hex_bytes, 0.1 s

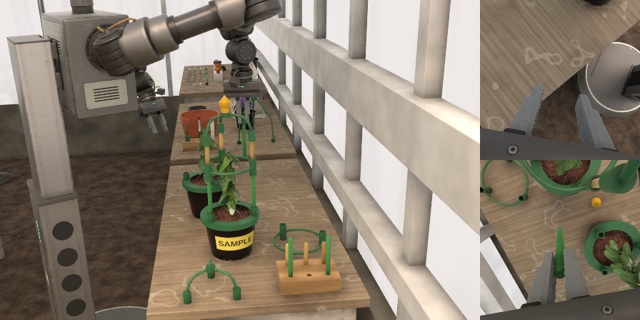R -5 425 1565, 0 100 0, -100 0 3, 11. L -345 584 2029, 34 87 -37, -73 0 -68, 40. Base. Camera 805, -1 34 94, 100 4 0

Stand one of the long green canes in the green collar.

75D8EA86B800800800FFF800800800800800800A3B800800800
